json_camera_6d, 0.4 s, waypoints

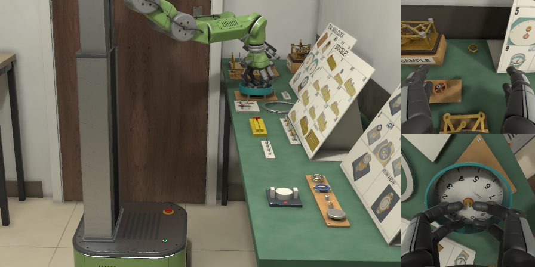R 227 -180 2218, 10 89 45, -73 -24 64, 15, tips 19 -15 131, 18 15 130, -18 15 131, -18 -15 131. L 319 -336 2485, 81 57 16, -4 32 -94, 126, tips 18 79 144, 18 -79 144, -18 -79 144, -18 79 144. Base. Camera 587, 2 -94 -33
{"right": {"position": [0.227, -0.180, 2.218], "rotation": [-0.678, 0.387, -0.625, -0.728, -0.241, 0.642], "gripper": 0.015, "thumb": [0.019, -0.015, 0.131], "index": [0.018, 0.015, 0.130], "middle": [-0.018, 0.015, 0.131], "ring": [-0.018, -0.015, 0.131]}, "left": {"position": [0.319, -0.336, 2.485], "rotation": [0.589, -0.756, -0.285, -0.041, 0.325, -0.945], "gripper": 0.126, "thumb": [0.018, 0.079, 0.144], "index": [0.018, -0.079, 0.144], "middle": [-0.018, -0.079, 0.144], "ring": [-0.018, 0.079, 0.144]}, "base": [0.000, 0.000, 0.000]}

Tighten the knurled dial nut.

{"right": {"position": [0.219, -0.179, 2.224], "rotation": [-0.239, 0.472, -0.849, -0.971, -0.100, 0.217], "gripper": 0.014, "thumb": [0.019, -0.014, 0.131], "index": [0.018, 0.014, 0.130], "middle": [-0.018, 0.014, 0.131], "ring": [-0.018, -0.013, 0.131]}, "left": {"position": [0.319, -0.336, 2.485], "rotation": [0.590, -0.756, -0.285, -0.041, 0.324, -0.945], "gripper": 0.126, "thumb": [0.018, 0.078, 0.144], "index": [0.018, -0.079, 0.144], "middle": [-0.018, -0.079, 0.144], "ring": [-0.018, 0.079, 0.143]}, "base": [0.000, 0.000, 0.000]}
